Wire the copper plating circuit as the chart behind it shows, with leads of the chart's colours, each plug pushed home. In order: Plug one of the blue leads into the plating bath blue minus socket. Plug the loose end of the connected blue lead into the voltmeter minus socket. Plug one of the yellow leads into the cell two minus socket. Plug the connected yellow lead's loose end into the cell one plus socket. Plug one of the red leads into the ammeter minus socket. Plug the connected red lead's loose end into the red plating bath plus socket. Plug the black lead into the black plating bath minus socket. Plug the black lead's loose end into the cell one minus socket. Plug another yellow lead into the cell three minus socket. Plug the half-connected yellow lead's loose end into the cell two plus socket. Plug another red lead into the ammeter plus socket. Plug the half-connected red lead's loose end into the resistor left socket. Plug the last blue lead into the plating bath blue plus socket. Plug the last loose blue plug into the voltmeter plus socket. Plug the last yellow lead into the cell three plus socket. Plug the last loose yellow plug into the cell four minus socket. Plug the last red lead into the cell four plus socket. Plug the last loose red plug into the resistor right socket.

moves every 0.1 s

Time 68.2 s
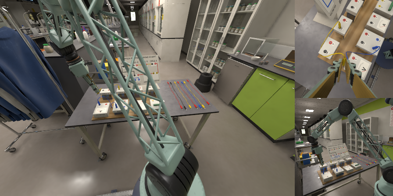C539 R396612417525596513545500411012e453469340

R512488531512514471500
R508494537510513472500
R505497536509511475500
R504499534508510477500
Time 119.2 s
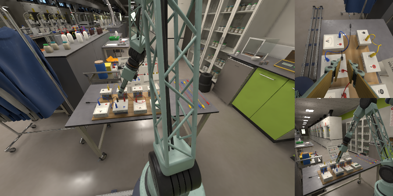C539 R446614413456589505513501599026e506451336

R502475501499518493500
R500477501499518493500
R497482502498517494500
R493486502497516494500
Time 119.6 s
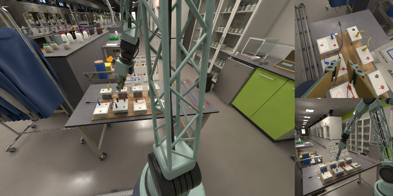C539 R446606413467593513538501593026e506447322

R493487503497516494500
R488489503498517494500
R484493503497517495500
R481496504497517495500
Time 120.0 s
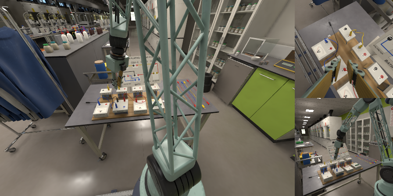C539 R440601415478596516559500580026e502446319

R480498504496518495500
R476498503495519496500
R472500505494521496500
R468500506494523495500
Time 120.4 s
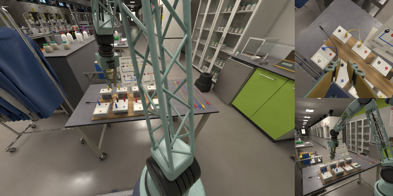C539 R429600416490599513580500560026e493449323

R463500506492526495500
R459500506490529496500
R456501508489531497500
R456501507489532498500
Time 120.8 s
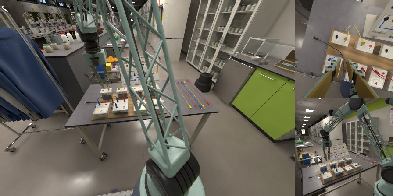C539 R412600419501600501598499520026e477457336

R456501507489532500500
R456500507489531502500
R456500507488531504500
R456501507488531505500
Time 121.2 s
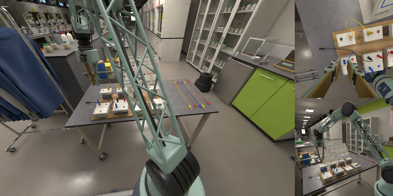C539 R393600422498599485597498474026e464468349

R456501507489531506500
R457503507490531508500
R461508507491532510500
R465515507491532511500
